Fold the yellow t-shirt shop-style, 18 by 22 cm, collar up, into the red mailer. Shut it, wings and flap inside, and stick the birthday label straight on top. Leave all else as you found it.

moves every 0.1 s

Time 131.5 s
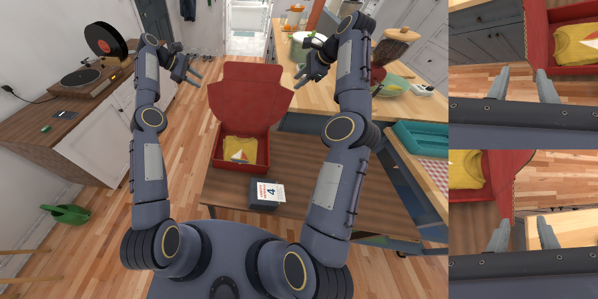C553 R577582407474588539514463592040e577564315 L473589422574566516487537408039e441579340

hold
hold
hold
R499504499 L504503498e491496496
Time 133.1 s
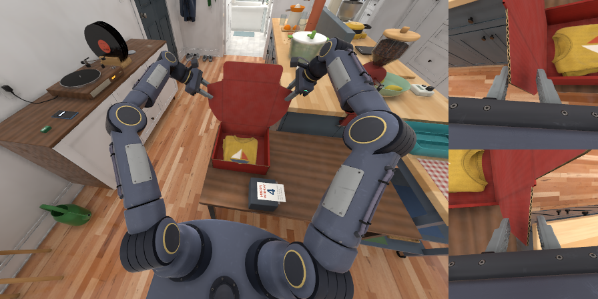C553 R573597407474588539514463592040e583557306 L487603420574566516487537408038e429572333

R499500494498500500500 L500499495498500500500
R499499492497500500500 L499499493497500501497
R499499491496500501500 L499500491496500501500
R498500488495500501497 L499500490495500501497
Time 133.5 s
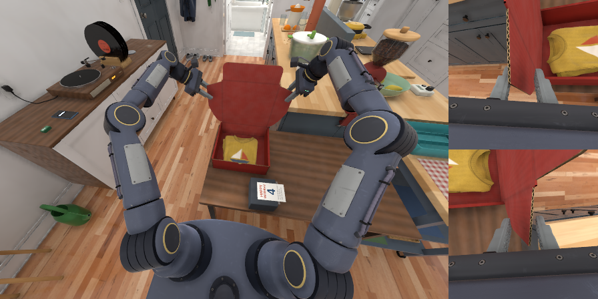C553 R572597404474590535514468594034e583557306 L486603417573567513486533406030e429571333

R498500487494500501500 L499500489494500501500
R498500487494500501497 L499500488494500501497
R499501488495500501500 L499500488495501501500
R498501488495500501497 L498501489495500500497
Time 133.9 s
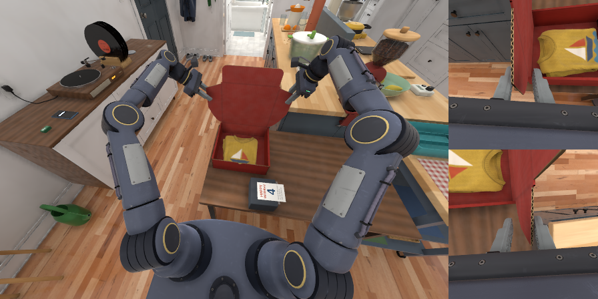C553 R571598399472592527514476596028e583556306 L486603413572569507486524404024e429570332

R499501489495500500500 L499501491495500500500
R499501491496500500497 L499500493496500501497
R499501493497500500500 L500500494
R500500496499500500497 L500500496499500500497
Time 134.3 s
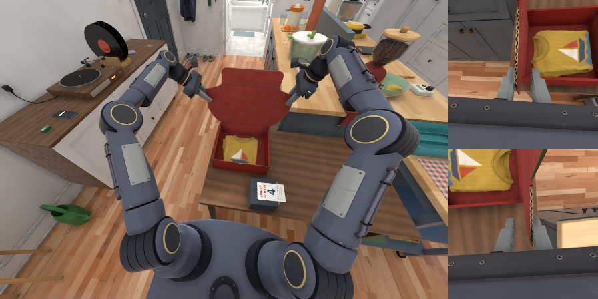C553 R571598396472593522514481597022e582556305 L485604411572569504486520403018e428569331

hold
R500500499500500500497 L500499499500500500497
hold
R500499498500500500497 L500499498500500500497
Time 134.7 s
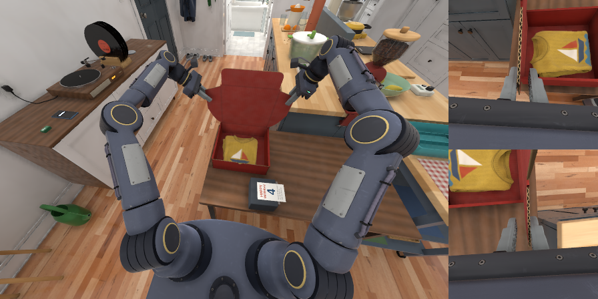C553 R571598396472593522514481597016e582556305 L485604411572569503486519403012e428570331

R500499498
R500499499500500500497 L500499499500500500497
L500499499
R500500499500500500497 L500500499500500500497
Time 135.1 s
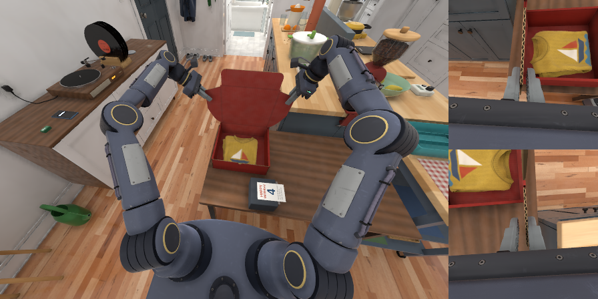C553 R571598396472594522514481597010e582556306 L485604411572569503486519403003e428570332

hold
R500499498500500500497 L500499498501500500497
hold
R500499499500500500497 L500499499
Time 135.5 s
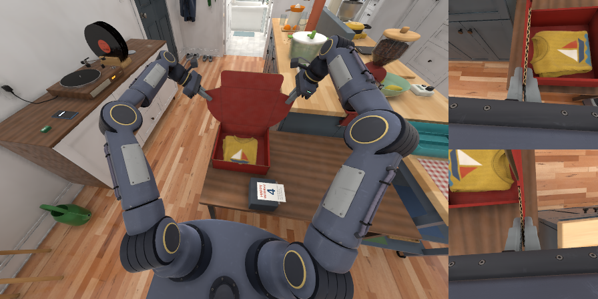C553 R571598396472594522514481597003e582556306 L485604410572569503486519403002e428569331

L500499499500500500507
hold
L500499499
hold
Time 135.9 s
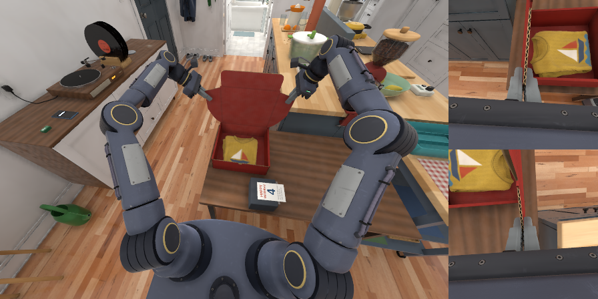C553 R571598396472594522515481597002e582556306 L485604410572569503486519403002e428570332

R500499498501500500507
hold
hold
hold
hold
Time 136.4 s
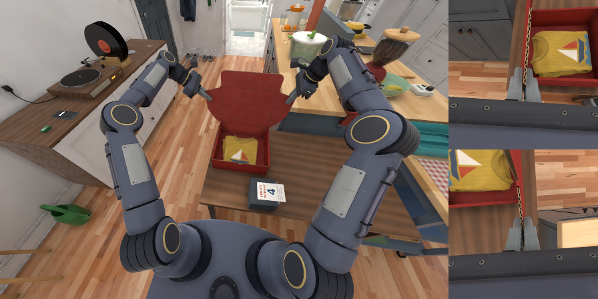C553 R571598396472593522515481597003e582556305 L485604410572569503486519403002e428570332

hold
R500499500
hold
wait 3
R500499498500502501500 L500499498501498500500
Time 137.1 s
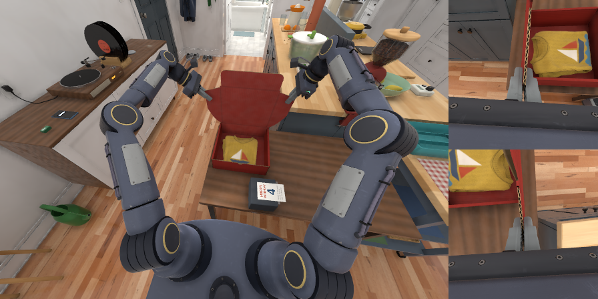C553 R571598396472593522514481597003e582556306 L485604410572569503486519403002e428570332

R500499497500504501500 L500500497501496499500
R500500496501507502500 L500500496500493499500
R500500495501509502500 L500500495500491499500
R499500494500511502500 L500500495500489498500
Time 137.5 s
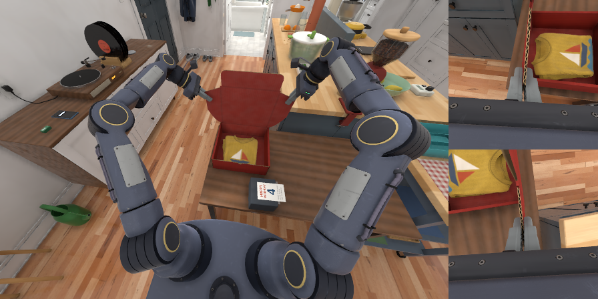C553 R571598395473593525524481595003e583553302 L485604409573568510495519402003e424566327

R498500494500513503500 L500500494500487498500
R497500493501515503500 L500500493500485497500
R497501492501517504500 L501500492500483497500
R496501492500518504500 L502500491500482497500
